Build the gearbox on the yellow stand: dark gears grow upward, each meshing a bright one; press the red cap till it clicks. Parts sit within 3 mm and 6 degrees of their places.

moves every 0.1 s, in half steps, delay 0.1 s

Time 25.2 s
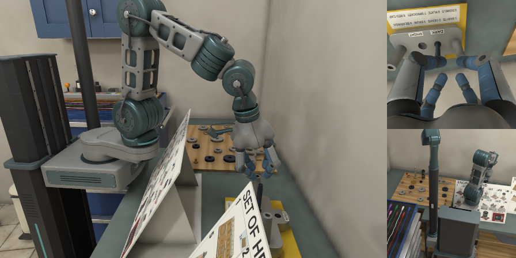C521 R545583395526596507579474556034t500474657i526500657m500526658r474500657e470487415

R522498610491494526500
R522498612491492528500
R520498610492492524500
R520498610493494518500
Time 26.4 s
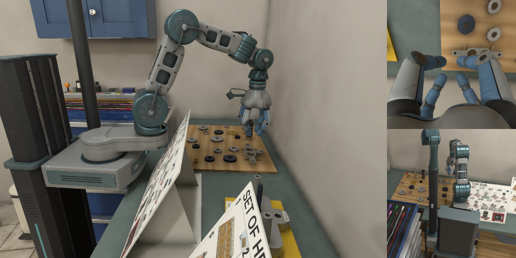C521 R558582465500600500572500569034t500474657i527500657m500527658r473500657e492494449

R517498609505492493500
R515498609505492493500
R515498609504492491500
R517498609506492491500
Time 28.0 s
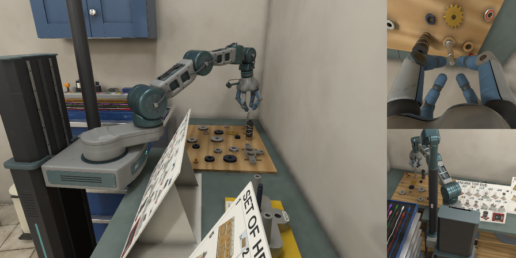C521 R571582544516598511558482579034t500474657i527500657m500527658r473500657e504524493

hold
hold
R502514500
R500528500
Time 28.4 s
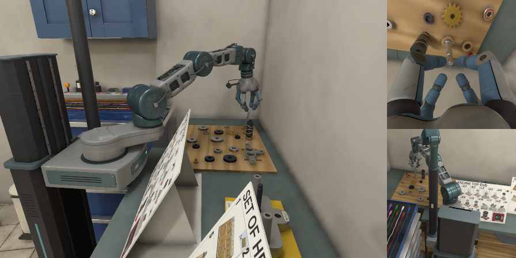C521 R571583545516598511558481579034t500474657i527500657m500527658r473500657e504524493

R500534498
R500532498
R500532500
R500534502
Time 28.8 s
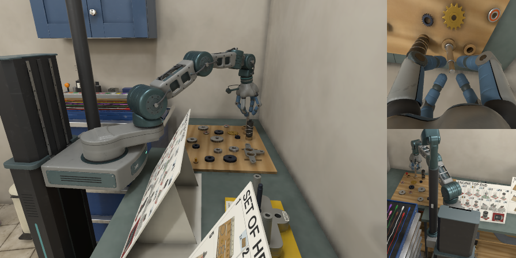C521 R571591545516598511558481579034t500474657i527500657m500527658r473500657e504524493

R500530500
R500522498
R500512498
hold
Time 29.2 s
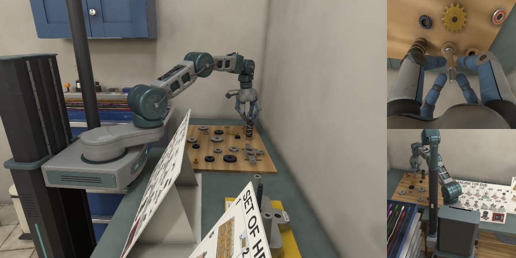C521 R571596545516598511558481579034t500474657i527500657m500527658r473500657e505524493

hold
hold
R500500500t500504500i495500500m500494500r504500500
R500502500
Rt500504500i495500500r504500500
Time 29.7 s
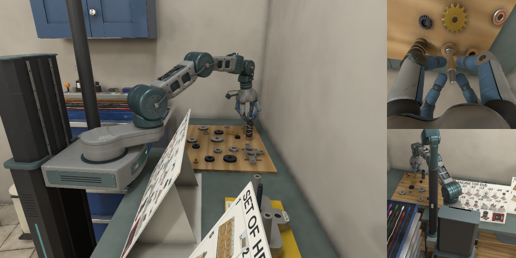C521 R571596545516598511558481579028t500476657i524500657m500523658r476500657e505524493

Rt500504500i495500500m500494500r504500500
Rt500504500i495500500m500494500r504500500
Rt500504500i495500500m500494500r504500500
Rt500504500i495500500m500494500r504500500
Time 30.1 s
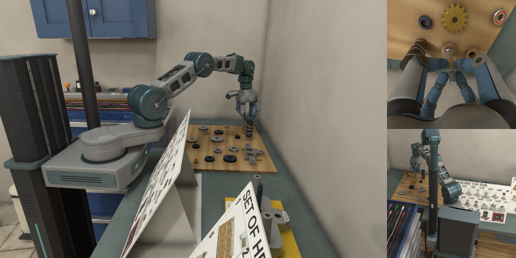C521 R571596545516598511558481579017t500481657i518500657m500517658r480500657e505524493

Rt500504500i495500500m500494499r504500500
Rt500499500i497500500m500499499r504500500
Rt500499500i500500499r505500500
Rt500506497i491500495m500489495r507500496
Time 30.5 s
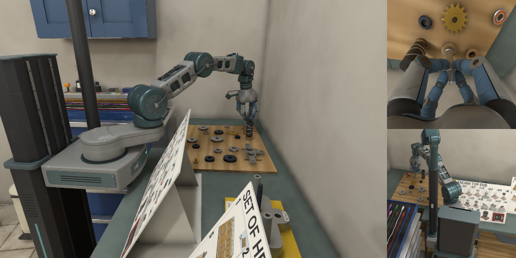C521 R571596545516598511558481579016t500481658i516500658m500516658r483500658e505524493

R500498500t500513494i482500490m500480490r516500491
R500488500i481500490m500480490r516500490
R500472500
R499450494t500513494i480500489m500480488r517500490
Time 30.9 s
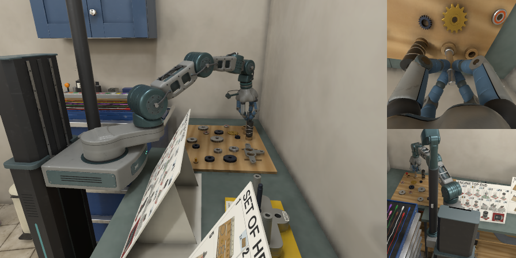C521 R571594545516598511558481579012t500483657i515500657m500514658r485500657e505524493

R495434487t500514493i478500488m500477487r519500489
R490418471t500516492i476500486m500475485r521500487
R483410456
R481412443500502502500
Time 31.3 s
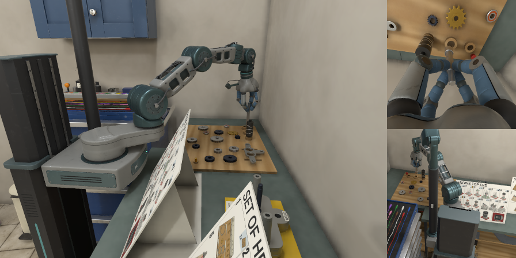C521 R570578539516598511558481579011t500483657i515500657m500514658r485500657e502515488

R477422433
R474446420500502500500
R472468408498504500500
R472484398
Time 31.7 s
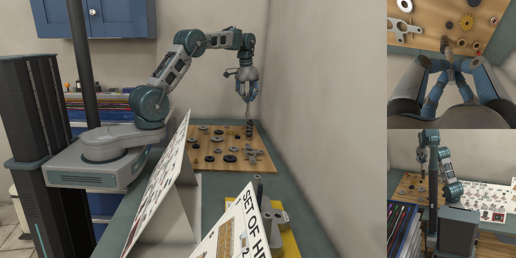C521 R564566523517598511560481578011t500484657i515500657m500514658r485500657e494501474

R473494395500504502500
R475496393500506502500
R477496392
R479496392498504502500
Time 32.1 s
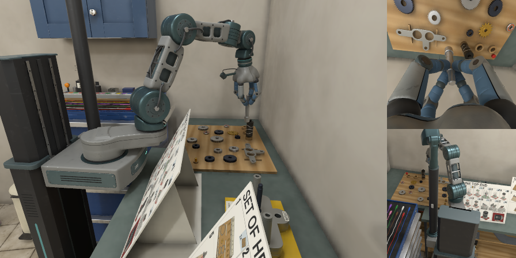C521 R559565500517598511562481576011t500484657i515500657m500514658r485500657e485492458

R481496392498506502500
R485494391498506502500
R485494391498506502500
R487496391498506502500
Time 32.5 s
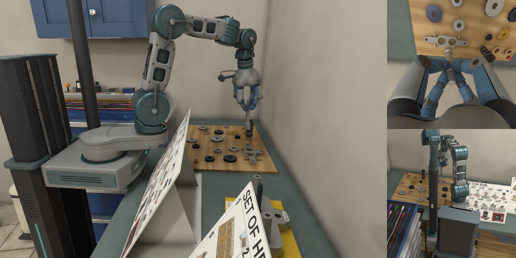C521 R555564477516598510565482573011t500484657i515500657m500514658r485500657e478488445

R487496391498506500500
R489496390498506500500
R489496392500506502500
R489496392500506502500m499475484r520500488
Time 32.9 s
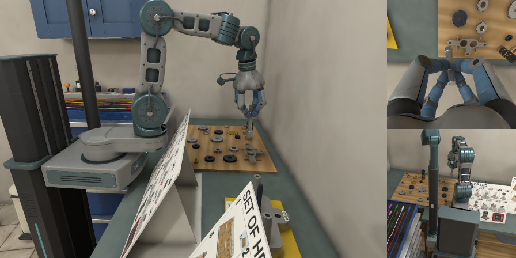C521 R552564454516598509569482571011t500484657i515500657m500514658r485500657e472487434

R490496390498506502500
R489496390498506502500
R490496390498506500500
R491496392500506500500e492500471
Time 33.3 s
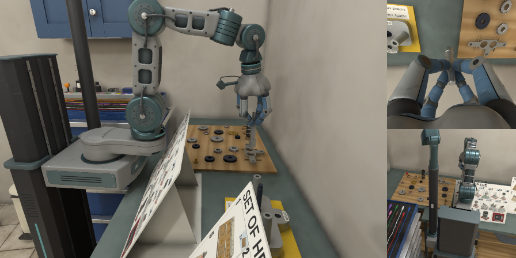C521 R550563430516598508572483568011t500484657i515500657m500513657r485500657e468487426

R491496392
R491496392498504500500
R490494390498506500500
R489494390498506500500
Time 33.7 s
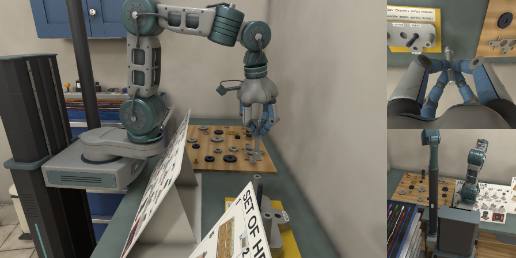C521 R547563407516598507574483565011t500483657i515500657m500513657r485500657e468487419

R489496392500504500500
R487498394500504500500
R487500401500504500500
R488514419
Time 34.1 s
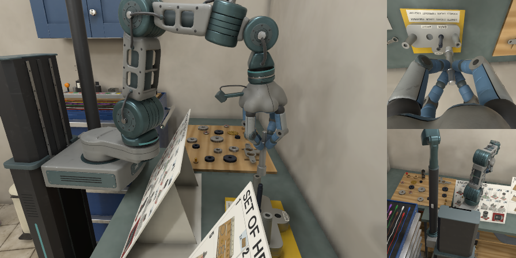C521 R545562384516599507576484563011t500483657i515500657m500513657r485500657e470488409

R492532438498502500500t500516491m499475484r519499489
R496558458m499475484
R497576472m499475484r519499489
R496578480500502500500m499475484r519499489
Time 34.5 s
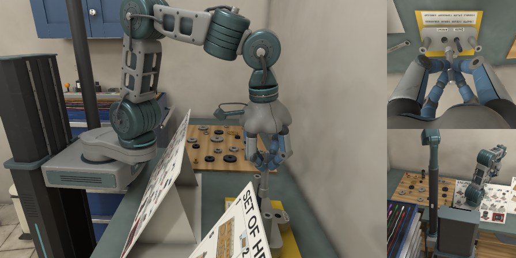C521 R543574374516599506576484562011t500484657i515500657m500513657r485500657e473489403

R497566486m499474484r519499489
R497546495m499474484r519499489
R498528498m498474484r519499489
Rm498474484r519499489
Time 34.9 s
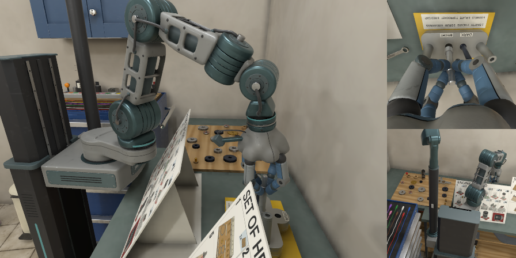C521 R543585372516599506577484562011t500484657i515500657m500513657r485500657e476491400

Ri476499485m498474483r519499489
R500498500i476499485m498474483r519499489
Ri476499485m498474483r519499489
Ri476499485m498474483r519499489
R500502502i476499485m498474483r519499489
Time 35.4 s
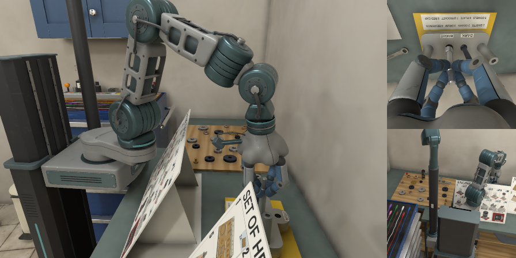C521 R543586372516599506577484562011t500484657i515500657m500513657r485500657e476491400

R501508504i476499486m498474484r519499490
R501510504i476499486m498474484r519499490
R500510502i476499485m498474483r519499489
R498510502i476499485m498474483r519499489
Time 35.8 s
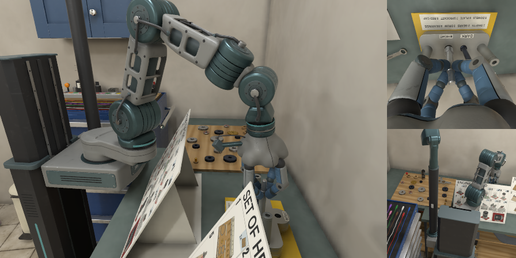C521 R543588372516599506577484562011t500484657i515500657m500513657r485500657e477491400

R498510502i476499485m498474483r519499489
R500510500i476499485m498474483r519499489
R500510500i476499485m498474483r519499489
R500510500i476499485m498474483r519499489
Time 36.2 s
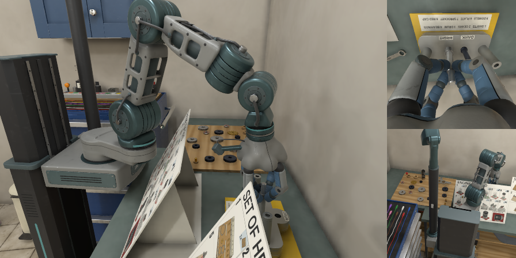C521 R543590372516599506577484562011t500484657i515500657m500513657r485500657e478491400

R500508500i476499485m498474483r519499489
R500510500i476499485m498474483r519499489
R500510500i476499485m498474483r519499489
R498508500i476499485m498474483r519499489
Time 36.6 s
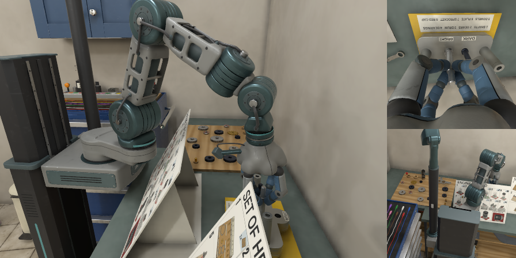C521 R543593372516599506577484562011t500484657i515500657m500513657r485500657e479492399

R498504500i476499485m498474483r519499489
R500502500i476499485m498474483r518499489
Rt499516491i476499485m498474483r518499489
Rt499516491i476499485m498474483r518499489
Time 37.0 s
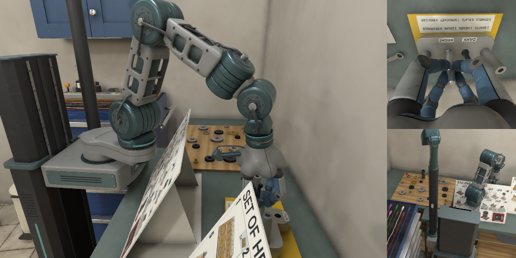C521 R543594372516599506577484562011t500484657i515500657m500513657r485500657e479492399

Rt499515492i477499486m498475484r517499490
Rt500507496i489499494m499487493r509499496
R500498500t500499500i501500500m500501500r499500500
R500490500t500498500i502500500m500502500r498500500
R500480500t500496500i504500500m500504500r496500500
R500462500t500489500i512500499m500514499r489500500
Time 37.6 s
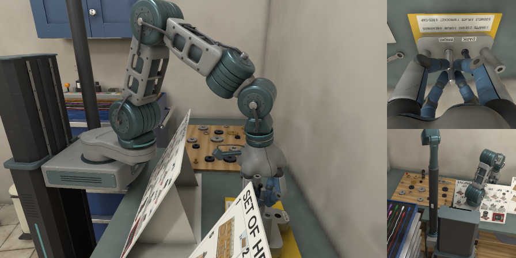C521 R543592372516599506577484562016t500481657i517500658m500516658r482500657e479492399

R498442502t500490500r489500500
R501440516t500494500m500510500r492500500
R503452534i503500500m500503500
R506474560498500502500
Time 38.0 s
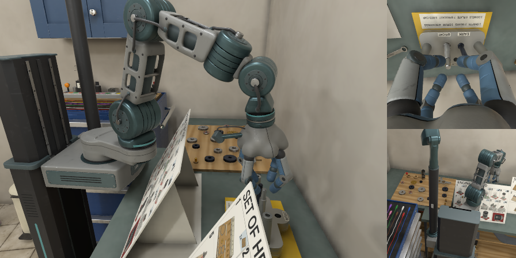C521 R543580376516599506577484562037t500472657i528500657m500528657r472500657e474489404

R507494586497500507500
R508506604496500511500
R510510610496500513500
R510512612495500515500
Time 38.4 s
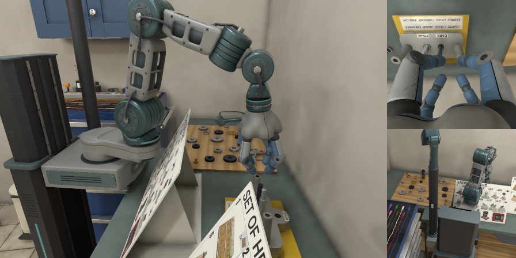C521 R545580396509599504578490562037t500472657i528500657m500528657r472500657e475488414

R510512612495502515500
R510512614496502511500
R510510612497500507500
R508510611
